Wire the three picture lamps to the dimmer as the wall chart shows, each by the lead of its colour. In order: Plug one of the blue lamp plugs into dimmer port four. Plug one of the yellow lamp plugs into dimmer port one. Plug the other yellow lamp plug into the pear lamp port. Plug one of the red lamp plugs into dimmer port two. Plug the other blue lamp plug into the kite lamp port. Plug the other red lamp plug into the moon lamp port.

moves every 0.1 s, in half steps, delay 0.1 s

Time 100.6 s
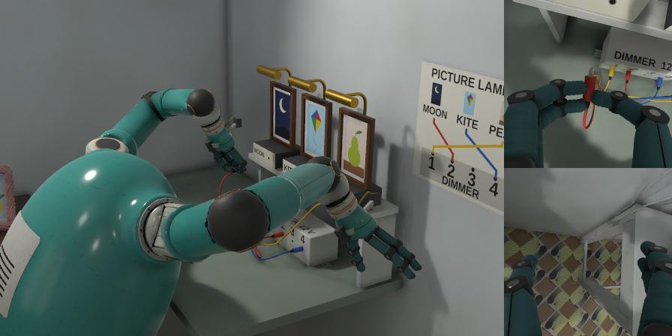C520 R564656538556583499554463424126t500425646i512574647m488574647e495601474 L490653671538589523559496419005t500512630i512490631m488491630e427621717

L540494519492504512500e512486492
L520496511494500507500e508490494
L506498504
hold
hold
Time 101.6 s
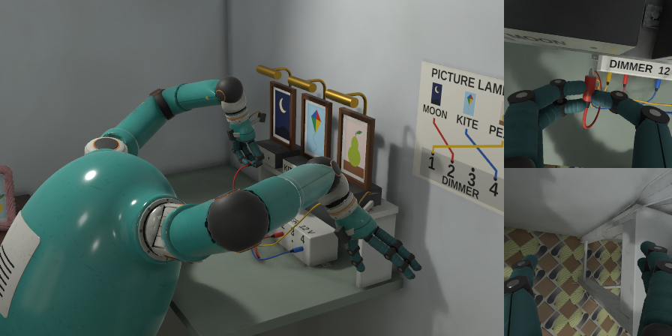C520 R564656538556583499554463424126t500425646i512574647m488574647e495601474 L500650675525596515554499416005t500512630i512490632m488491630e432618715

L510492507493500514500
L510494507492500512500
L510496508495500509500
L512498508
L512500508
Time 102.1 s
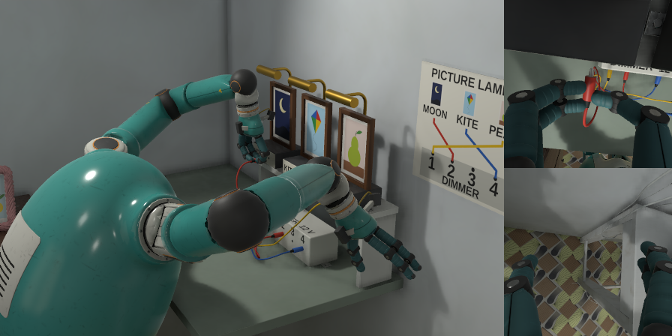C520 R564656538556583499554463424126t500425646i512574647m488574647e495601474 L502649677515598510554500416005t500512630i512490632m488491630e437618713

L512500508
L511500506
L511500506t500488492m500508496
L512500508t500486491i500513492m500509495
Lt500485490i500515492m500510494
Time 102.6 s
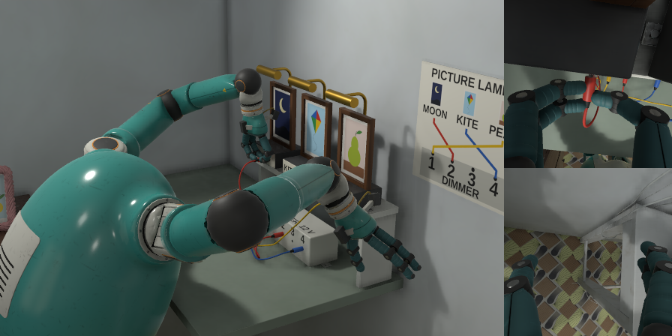C520 R564656538556583499554463424126t500425646i512574647m488574647e495601474 L505649678514598510554500416005t500512630i512490632m488491630e438618712

L510502507t500484489i500515491
L511502506
L512500508
L512500508
hold
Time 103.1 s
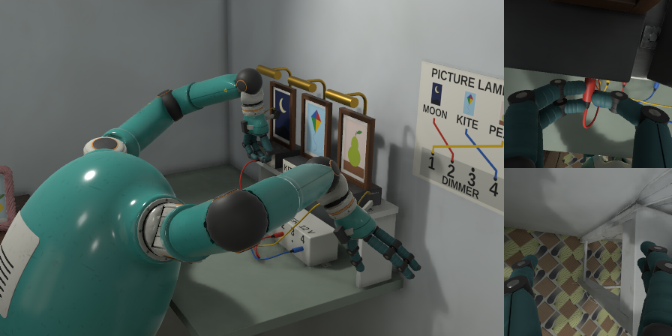C520 R564656538556583499554463424126t500425646i512574647m488574647e495601474 L506649679515598510554500416004t500512630i512490632m488491630e439618712

L510500507
L510500507
L512500508
hold
L512500508
L515500509
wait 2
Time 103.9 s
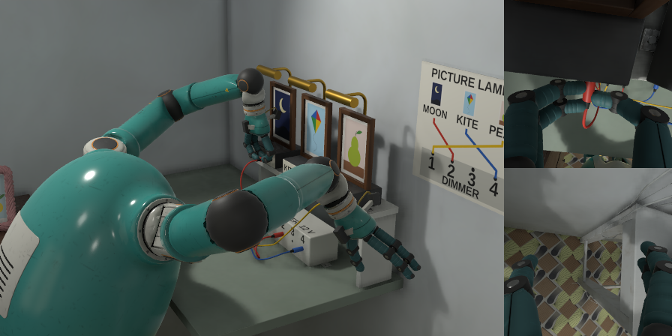C520 R564656537556583499554463424126t500425646i512574647m488574647e495601474 L506649679514599510554501416004t500512630i512490632m488491630e440618712

L507500506
L502502504e494492501
L500502500e491484500
L497500499e493484499
hold
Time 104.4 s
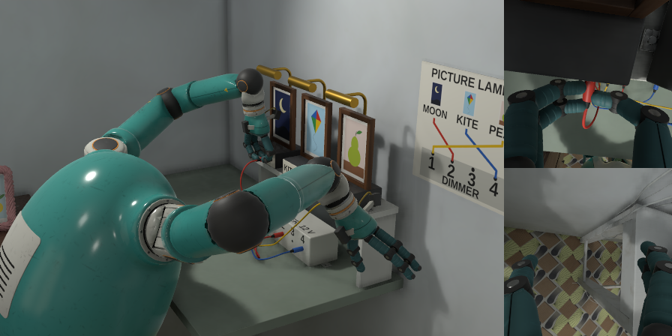C520 R564656538556583499554463424126t500425646i512574647m488574647e495601474 L506649679515598510554501416004t500512630i512490632m488491630e438617712

Lt500487492i500513493m500508496
Lt500488493i500512494m500507497
hold
Lm500507496
Lt500493495i500506496m500503498
Lt500502498i500496498m500494500
Lt500509501i500490499m500489501
Lt500510500i500489499m500488501
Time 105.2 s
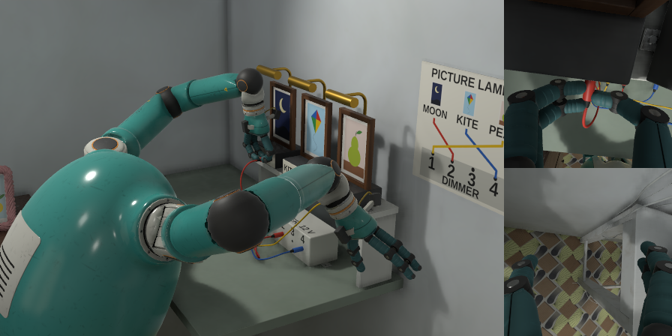C520 R565656538556583499554463424126t500425646i512574647m488574647e495601474 L506648679515598510554500416006t500513630i512490631m488490630e438616712

Lt500509501i500490500m500492501
Lt500504500i500496500
Lt500501499
hold
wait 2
L497498497
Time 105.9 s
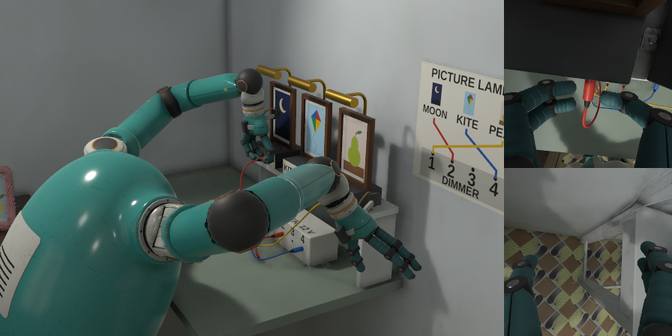C520 R564656538556583499554463424126t500425646i512574647m488574647e495601474 L506649679515598510554500416026t500522629i512479631m488479631e438616712

L491494495e487484501
L482486490e484472499
L474480486e480474500
L460472481e477482504
L451464474499500498500
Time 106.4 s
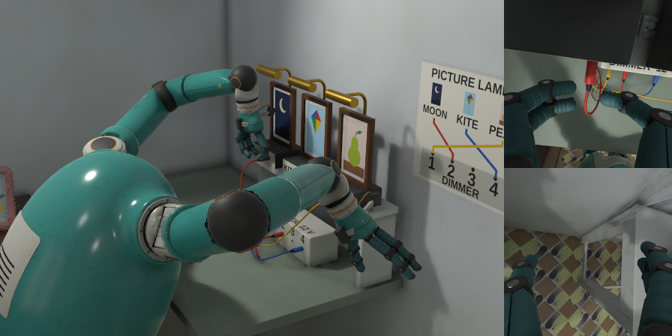C520 R564656538556583499554463424126t500425646i512574647m488574647e495601474 L501645676515598510554500416026t500522629i512479631m488479631e435611712

L441458467501500488500
L439456466503502479500
L443460471505502472500
L453466475506500469500
L463474482505500472500
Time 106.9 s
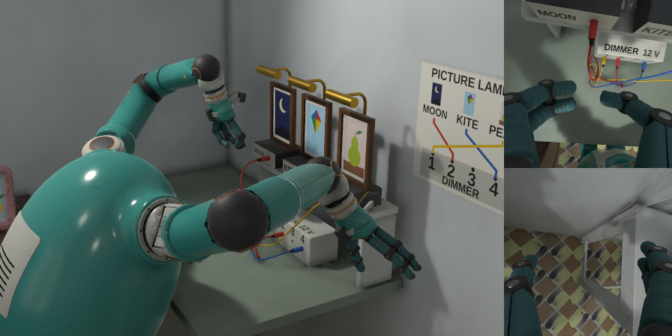C520 R564656538556583499554463424126t500425646i512574647m488574647e495601474 L486634668533594513553493416026t500522629i512479631m488479631e423606714

L469478485504502476500
L475484487502502481500
L482488490502500486500
L491494495501500493500
hold
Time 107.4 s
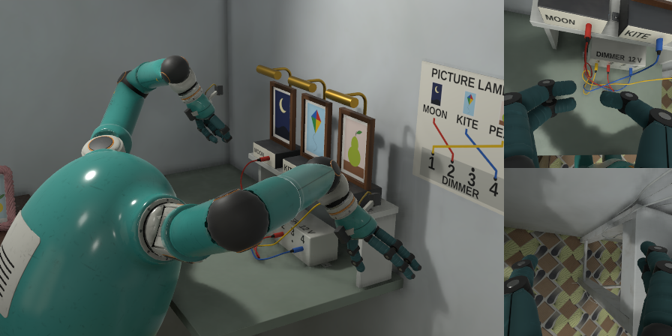C520 R564656538556583499554463424126t500425646i512574647m488574647e495601474 L479629665551585516551486415026t500522629i512479631m488479631e412604715

L500500500
hold
hold
hold
hold
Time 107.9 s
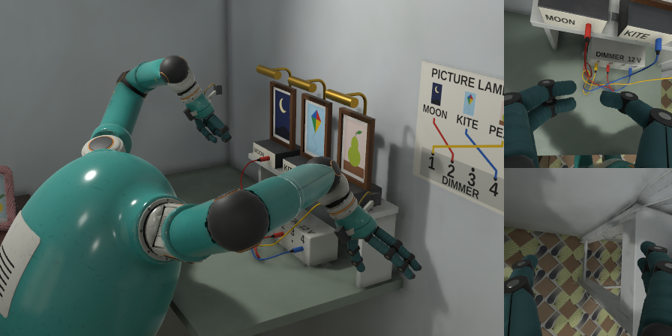C520 R564656538556583499554463424126t500425646i512574647m488574647e495601474 L479629665551585516551486415026t500522629i512479631m488479631e411604715

hold
hold
hold
hold
hold
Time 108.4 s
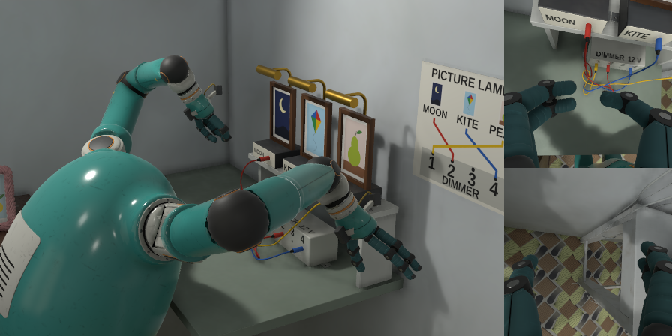C520 R564656538556583499554463424126t500425646i512574647m488574647e495601474 L479629665550585516551486415026t500522629i512479631m488479631e411604715

done
